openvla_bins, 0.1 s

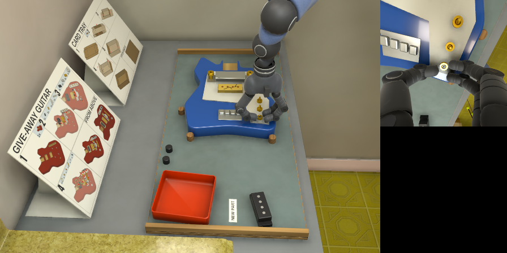R 220 -25 1283, 5 75 66, 99 -10 4, 17, tips 0 -21 158, 15 19 160, -15 17 159. Base. Camera 911, -5 -74 -67

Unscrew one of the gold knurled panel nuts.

127 128 128 131 155 152 29 128 128 128 128 128 128 128 128 128 128 128 128
